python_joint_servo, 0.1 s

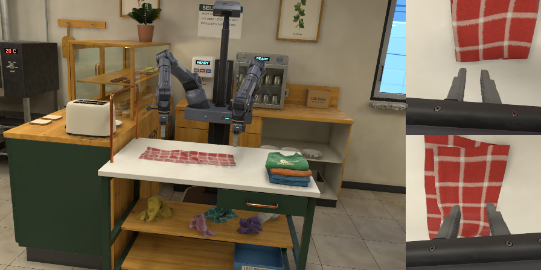R joints 14 54 11 74 -36 55 92, 578 -273 902, 0 0 -100, -98 -21 0, 40. L joints -6 63 -4 65 -19 51 -75, 618 140 892, 5 -4 -100, -100 2 -5, 22. Torso joints 592. Base. Camera 2503 169 1452, -96 -11 -27, -13 99 6
right.servo_j([0.247, 0.945, 0.186, 1.293, -0.624, 0.953, 1.598])
right.gripper.move(0.040)
left.servo_j([-0.111, 1.104, -0.071, 1.143, -0.326, 0.893, -1.314])
left.gripper.move(0.022)
torso.move(0.592)
base.move(0.000, 0.000, 0.000)

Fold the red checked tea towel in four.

right.servo_j([0.280, 0.889, 0.193, 1.347, -0.622, 0.949, 1.544])
left.servo_j([-0.110, 1.105, -0.071, 1.141, -0.326, 0.893, -1.315])
